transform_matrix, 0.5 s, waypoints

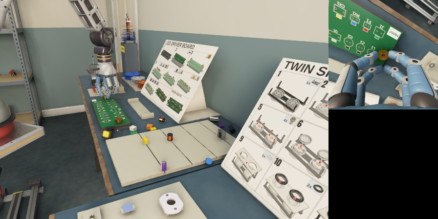R 761 -120 38, 0 -1 -100, 30 95 0, 20, tips 18 -17 147, 18 19 146, -18 7 142, -18 -7 142. Base. Camera -45 -692 339, 87 32 -37, 35 -94 0
matrix: -0.953 0.302 0.005 0.761 0.302 0.953 -0.006 -0.120 -0.006 -0.004 -1.000 0.038; gripper: 0.020; thumb: 0.018 -0.017 0.147; index: 0.018 0.019 0.146; middle: -0.018 0.007 0.142; ring: -0.018 -0.007 0.142
base: 0.000 0.000 0.000

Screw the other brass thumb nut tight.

matrix: -0.079 0.997 0.004 0.744 0.997 0.079 -0.004 -0.131 -0.004 0.004 -1.000 0.038; gripper: 0.005; thumb: 0.018 -0.007 0.143; index: 0.018 0.003 0.141; middle: -0.018 0.005 0.141; ring: -0.018 -0.005 0.141
